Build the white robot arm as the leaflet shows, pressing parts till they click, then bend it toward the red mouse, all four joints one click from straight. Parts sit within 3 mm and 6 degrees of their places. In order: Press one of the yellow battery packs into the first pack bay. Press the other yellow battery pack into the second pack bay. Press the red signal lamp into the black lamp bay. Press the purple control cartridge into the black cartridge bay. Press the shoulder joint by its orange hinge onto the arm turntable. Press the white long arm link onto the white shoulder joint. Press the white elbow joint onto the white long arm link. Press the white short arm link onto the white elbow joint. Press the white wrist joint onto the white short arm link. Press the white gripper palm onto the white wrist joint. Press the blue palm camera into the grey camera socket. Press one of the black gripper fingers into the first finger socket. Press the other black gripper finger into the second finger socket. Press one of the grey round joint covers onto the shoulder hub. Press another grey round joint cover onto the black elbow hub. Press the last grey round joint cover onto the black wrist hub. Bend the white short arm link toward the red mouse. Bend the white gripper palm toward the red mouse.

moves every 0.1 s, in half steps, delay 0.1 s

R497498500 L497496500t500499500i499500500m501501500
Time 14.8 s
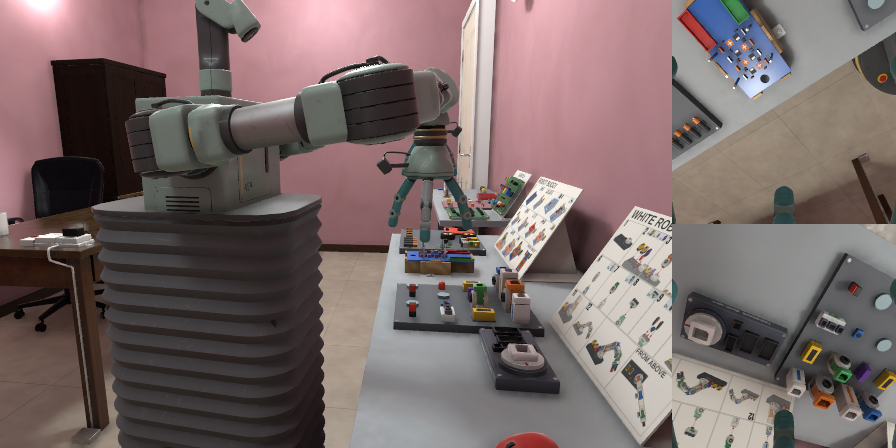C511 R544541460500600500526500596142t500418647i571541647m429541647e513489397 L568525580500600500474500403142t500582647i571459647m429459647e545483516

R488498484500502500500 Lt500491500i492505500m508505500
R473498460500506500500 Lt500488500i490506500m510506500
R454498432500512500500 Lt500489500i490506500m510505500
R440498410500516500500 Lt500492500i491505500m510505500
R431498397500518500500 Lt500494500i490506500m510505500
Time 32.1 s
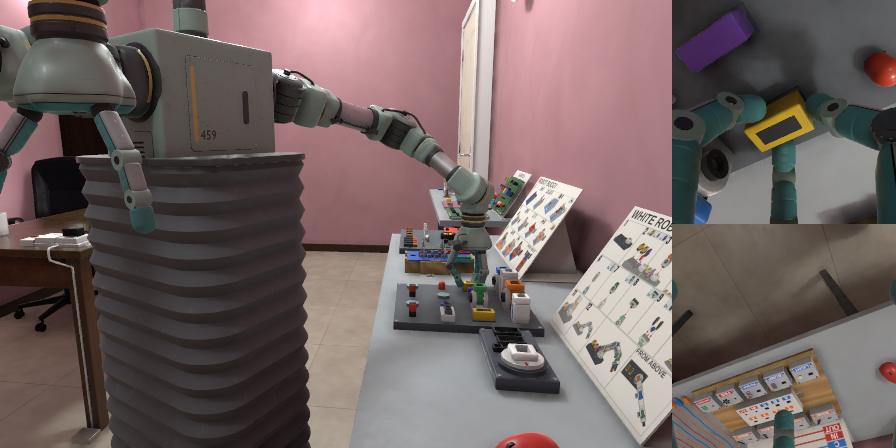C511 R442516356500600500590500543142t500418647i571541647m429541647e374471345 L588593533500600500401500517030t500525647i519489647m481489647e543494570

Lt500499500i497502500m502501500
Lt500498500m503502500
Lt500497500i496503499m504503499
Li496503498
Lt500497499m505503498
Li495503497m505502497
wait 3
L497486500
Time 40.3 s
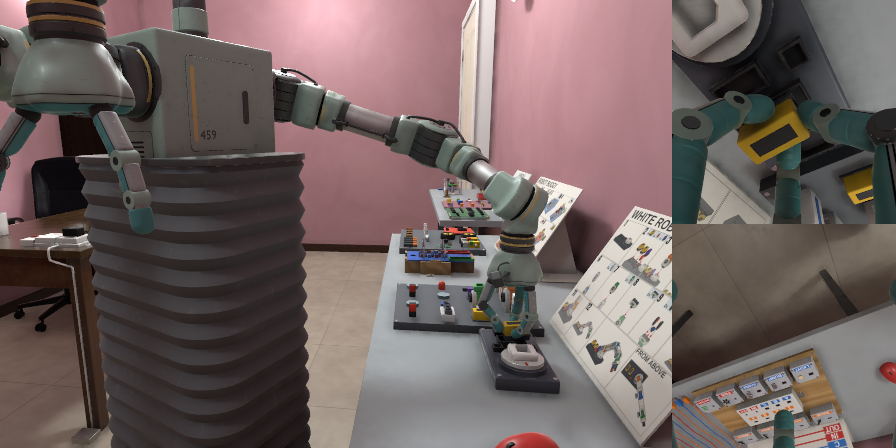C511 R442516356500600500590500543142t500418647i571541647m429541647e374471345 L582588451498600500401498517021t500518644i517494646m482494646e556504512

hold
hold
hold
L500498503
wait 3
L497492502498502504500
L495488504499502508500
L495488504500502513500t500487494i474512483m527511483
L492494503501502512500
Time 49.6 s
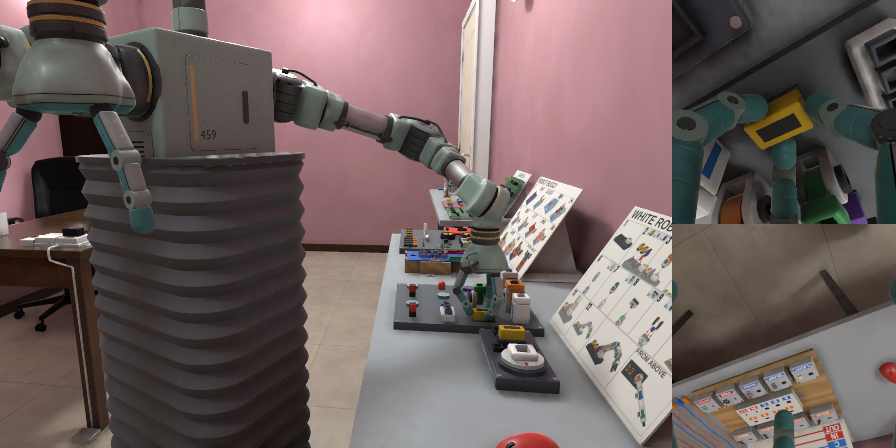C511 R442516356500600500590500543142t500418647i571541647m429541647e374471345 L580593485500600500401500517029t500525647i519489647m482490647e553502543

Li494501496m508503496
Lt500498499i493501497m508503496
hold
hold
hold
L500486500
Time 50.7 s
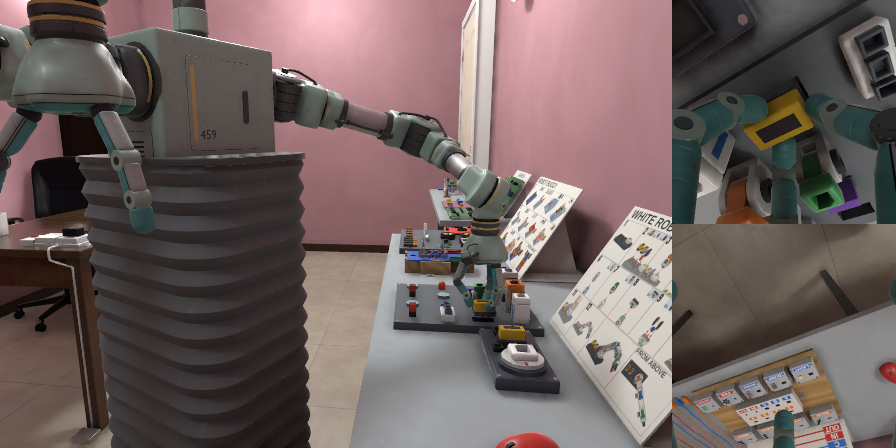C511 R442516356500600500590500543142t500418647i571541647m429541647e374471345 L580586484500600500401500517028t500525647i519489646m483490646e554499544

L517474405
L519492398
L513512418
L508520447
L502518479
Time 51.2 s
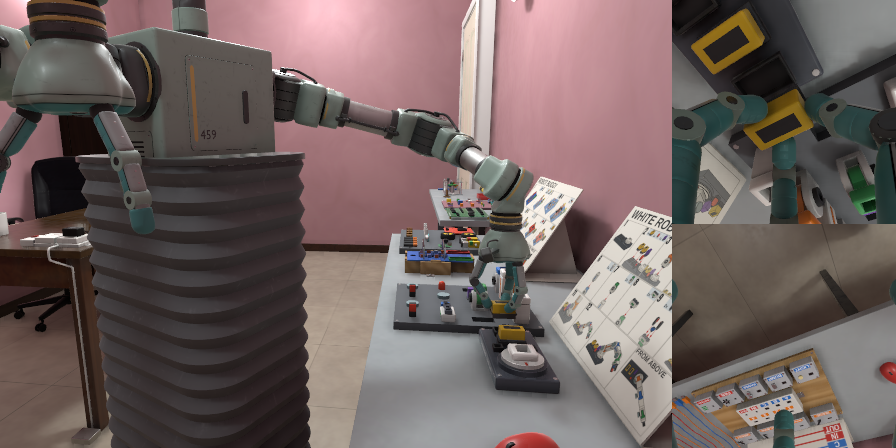C511 R442516356500600500590500543142t500418647i571541647m429541647e374471345 L583582465500600500401500517028t500525647i519489646m483490646e557499526

L501506494
L500500503
hold
hold
hold
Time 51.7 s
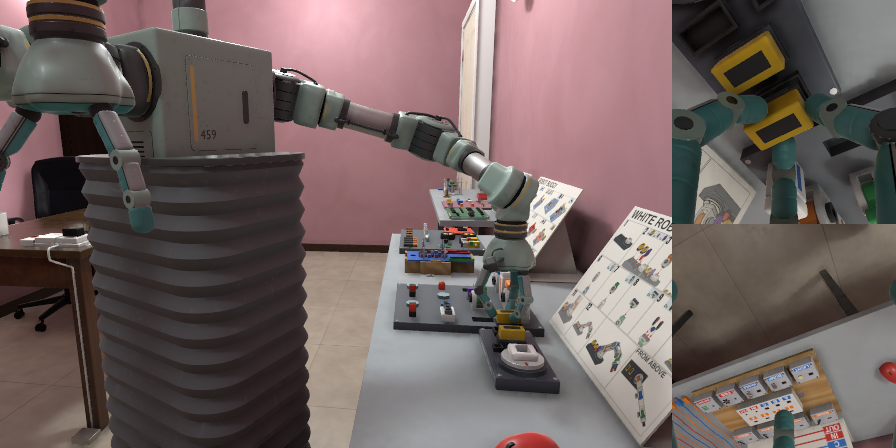C511 R442516356500600500590500543142t500418647i571541647m429541647e374471345 L584585462500600500401500517028t500525647i519489646m483490646e557501523

L500500503502500503500
L500502503504500505500
L500504503
L497504502
L498504504
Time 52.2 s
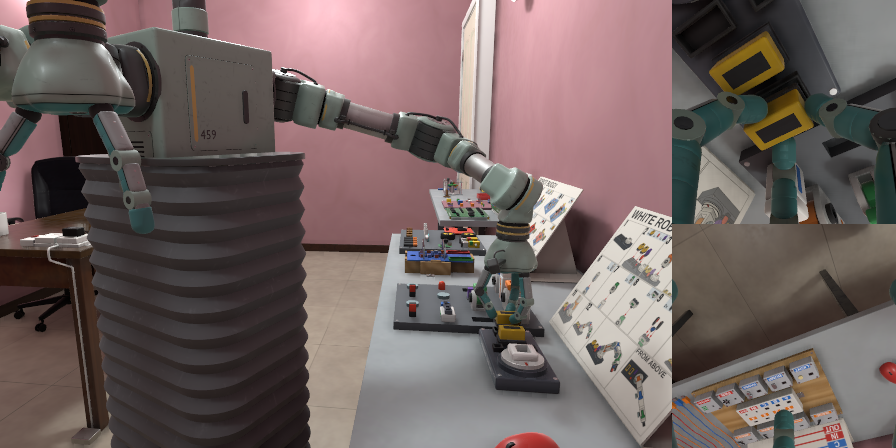C511 R442516356500600500590500543142t500418647i571541647m429541647e374471345 L584586462498600501401498517028t500525647i519489646m483490646e557501521

L500504503
L500504503
L498504501
L498504501
L498504501
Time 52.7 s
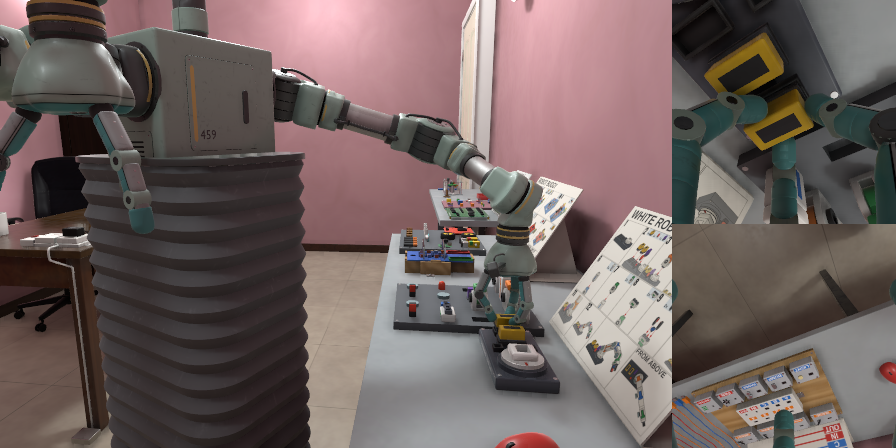C511 R442516356500600500590500543142t500418647i571541647m429541647e374471345 L584587462498600501401498517028t500525647i519489646m483490646e556502521

hold
Lt500499500i499500502m501500501
hold
Li498500502m502500500
L500502503503500500500t500499499m505501498
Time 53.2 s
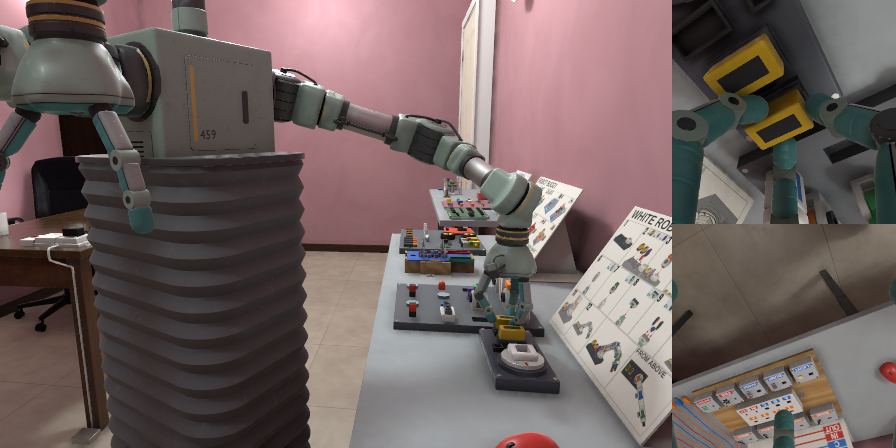C511 R442516356500600500590500543142t500418647i571541647m429541647e374471345 L584588462498600501401498517029t500525647i518489647m481490648e556503521

Li498500500m507501497
Lt500498498i499500498m509502495
hold
Lt500500501i500500499m501500500
Lt500500501i500500501m499500501
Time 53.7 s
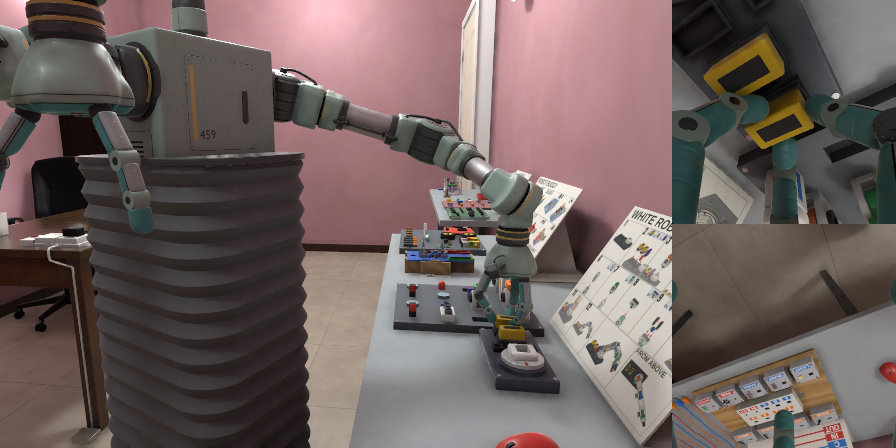C511 R442516356500600500590500543142t500418647i571541647m429541647e374471345 L584588462498600502401498517028t500525646i518490647m483490646e556503520

L498496501t500502501i501499502m498499501
L498486501t500503500i502498501m498498500
L500480500499500498500i503498501
L504478499498500497500t500500499
L503484500496500495500t500497500i503498500m497498500
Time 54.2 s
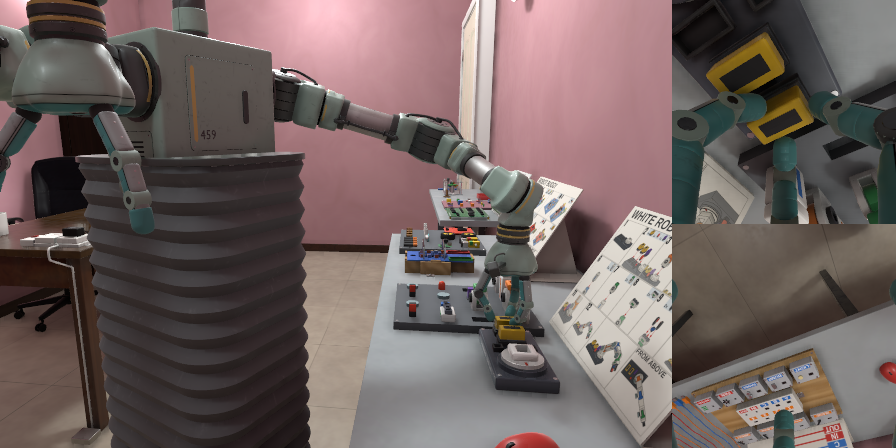C511 R442516356500600500590500543142t500418647i571541647m429541647e374471345 L584586462498600502401498517034t500528647i520489648m480489647e557502521

L503490500t500497500i502499499m498499500
Li501499499m499499499
Li500500499
hold
Lt500495500i495503500m504502500
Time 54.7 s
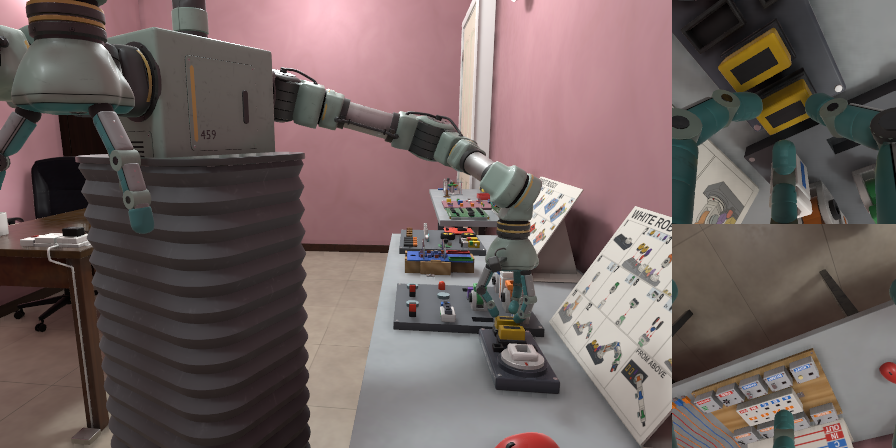C511 R442516356500600500590500543142t500418647i571541647m429541647e374471345 L585584462500600500401500517035t500525647i522487647m478487647e557501522

Li495503500
Lt500494500i495503500m504502500
Lt500495500i494503500m505503500
Lt500495500i495503500
Lt500495500i495503500m505503500
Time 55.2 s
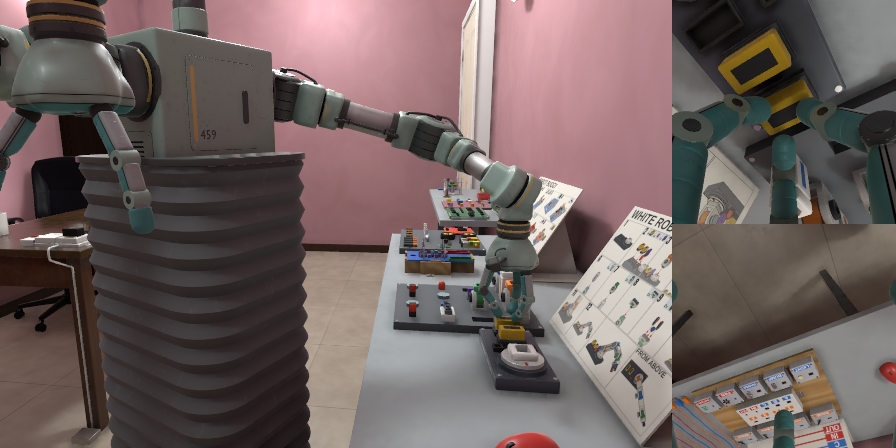C511 R442516356500600500590500543142t500418647i571541647m429541647e374471345 L585584462500600500401500517021t500518647i516491647m483490647e557501522

Lt500495500i494503500m505503500
Lt500495500m505503500
Lm505503500
Lt500493496i490506494m509505495
Lt500499500i499501500m502501500
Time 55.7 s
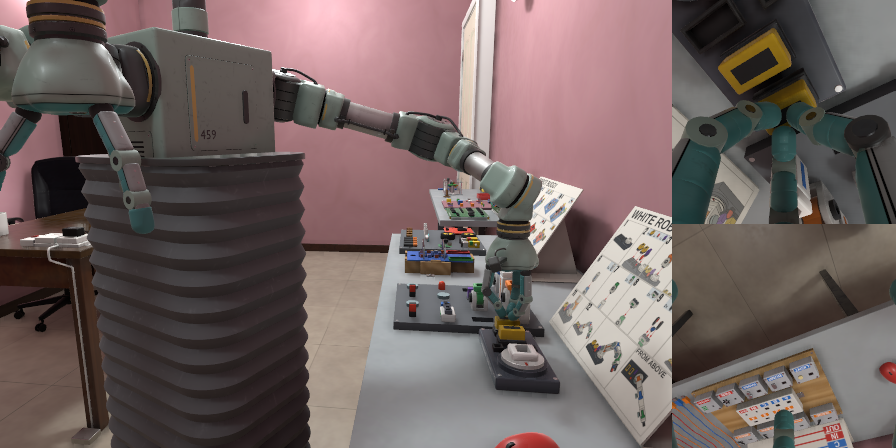C511 R442516356500600500590500543142t500418647i571541647m429541647e374471345 L585584462500600500401500517007t500511647i509494647m489494647e557501522

L498502504i501499500
L498506504
L498510504
L498512504
L498516504
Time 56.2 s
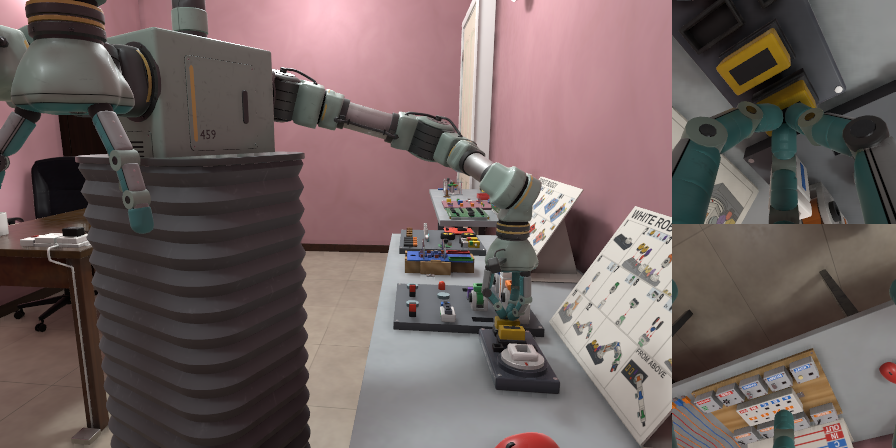C511 R442516356500600500590500543142t500418647i571541647m429541647e374471345 L585585462501600500401500517004t500510647i508495646m492495647e557501522

L498522504
L498524504
L498526504
hold
Li501500501
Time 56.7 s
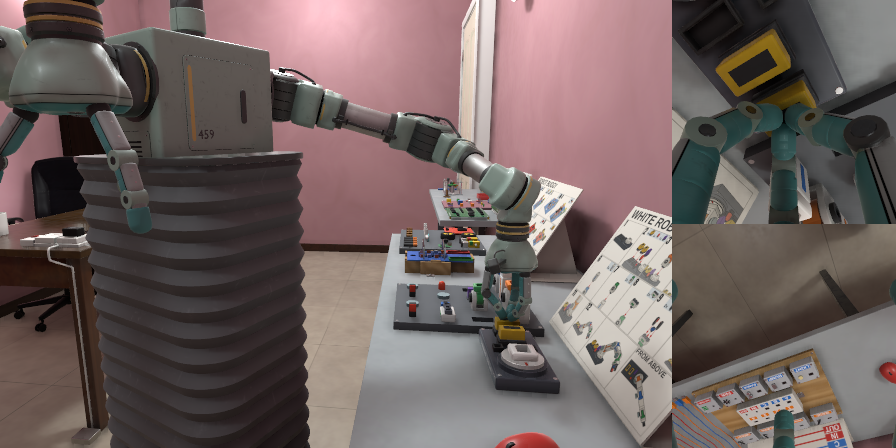C511 R442516356500600500590500543142t500418647i571541647m429541647e374471345 L585585462501600500401501517003t500510646i508495646m492495646e557502521

L498518504
L498508504
L498498504
L498490504t500501501i501500501e504488499
L498488504
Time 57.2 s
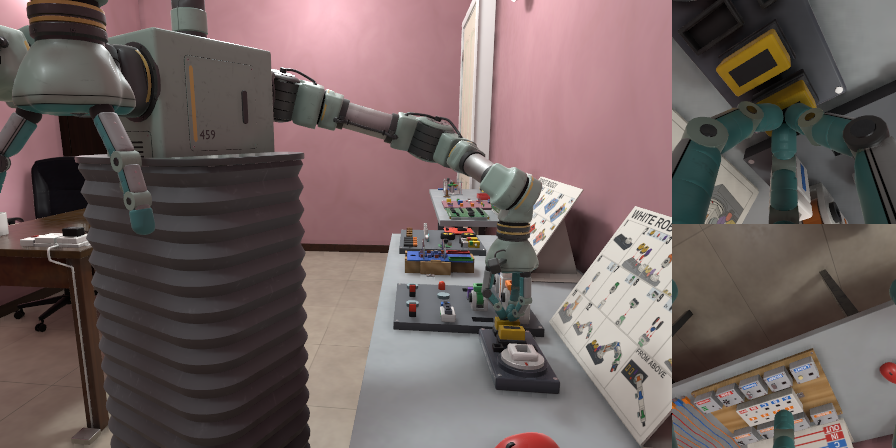C511 R443516356500600500590500543142t500418647i571541647m429541647e375471345 L585585462500600500401500517003t500510647i508495647m492495647e557501521

hold
hold
Lt500499499i500500499
hold
L497488512500504500500t500507500i506496500m493496500
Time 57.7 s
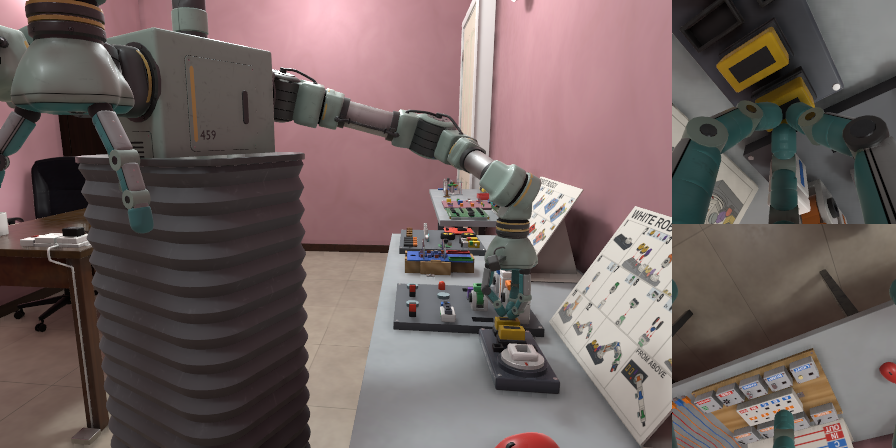C511 R442516356500600500590500543142t500418647i571541647m429541647e374471345 L585584462500600500401500517004t500510647i509495647m491495647e557500522

L493470530500510500500t500513500i511494500m489494500
L488458561500520500500i510494500m490494500
L481464592498532501500
L478476611498540501500
L475484621501544502500
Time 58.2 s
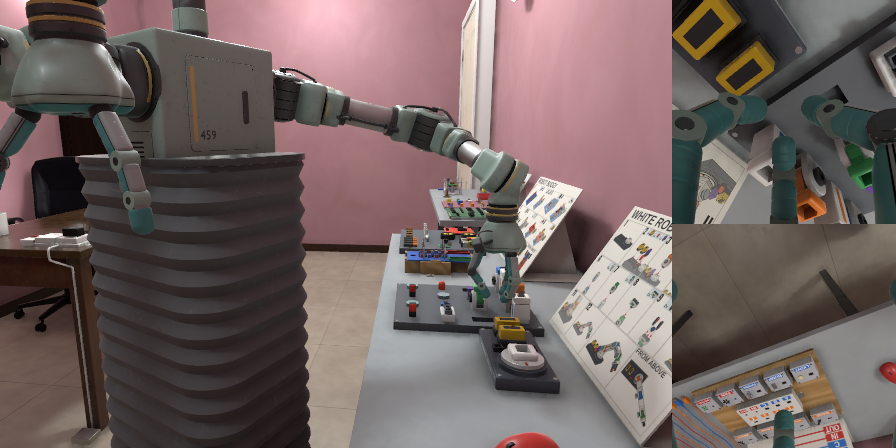C511 R442516356500600500590500543142t500418647i571541647m429541647e374471345 L582578474500600500405500532029t500523646i519489646m481489647e557496533

L477486620501544502500
L476488618501546502500
L476490618500546500500
L474488619500546500500
L474490619500544500500
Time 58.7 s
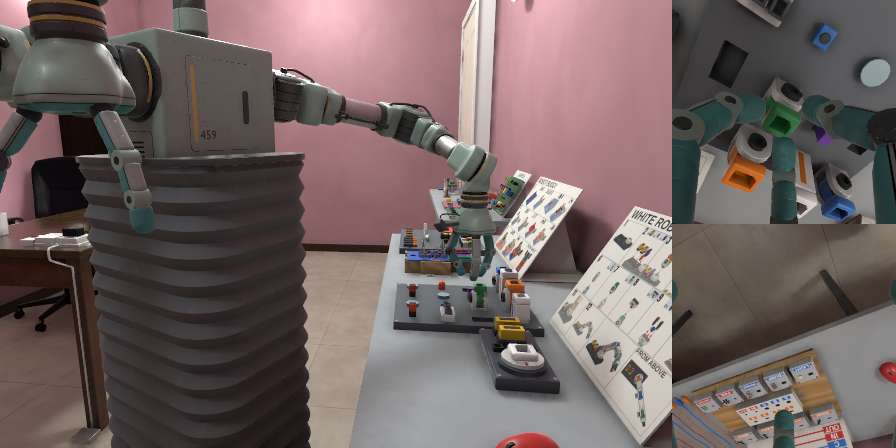C511 R442516356500600500590500543142t500418647i571541647m429541647e374471345 L577575502500600500423500564030t500523646i520488646m480489647e550492559

L474494619501544502500
L476506618501546502500
L476520615500546500500
L479536598500542500500
L484552569500538500500
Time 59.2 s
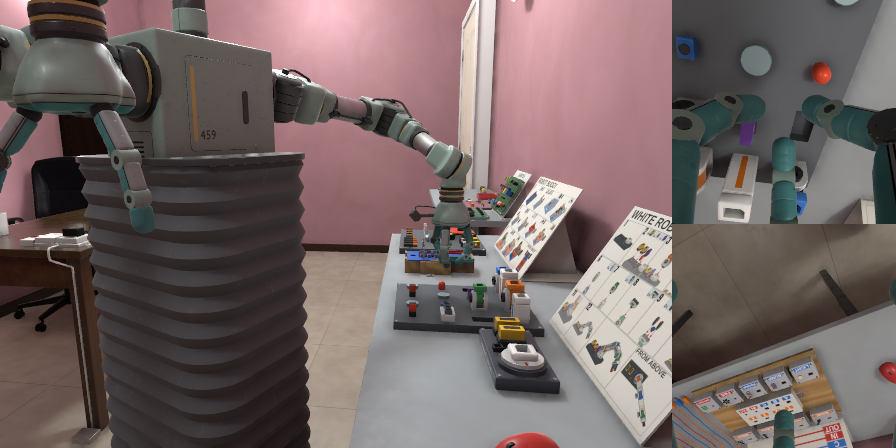C511 R442516356500600500590500543142t500418647i571541647m429541647e374471345 L572576527500600500448500586030t500523646i520488646m480488647e537486580

L491548539500528500500
L495528516
hold
L498498501
hold
L498500501
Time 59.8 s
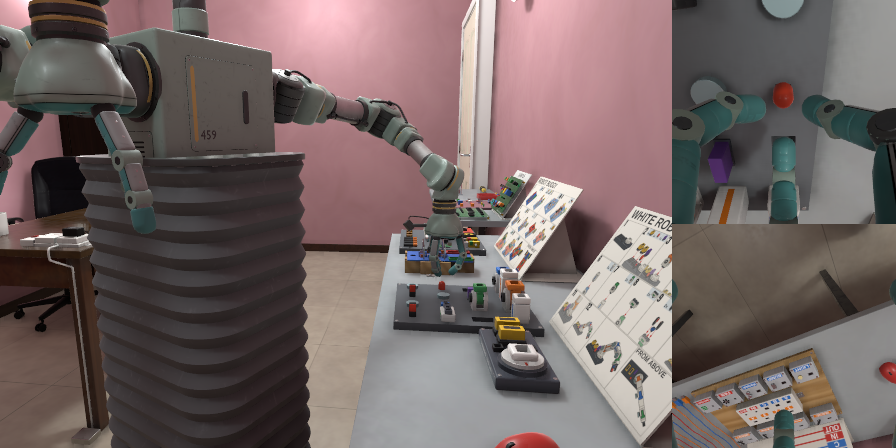C511 R443516356500600500590500543142t500418647i571541647m429541647e374471345 L570585537500600500466500594030t500523646i520488646m480488647e534487583

L497518500
L496538498
L497548500
L497542500
L498526501
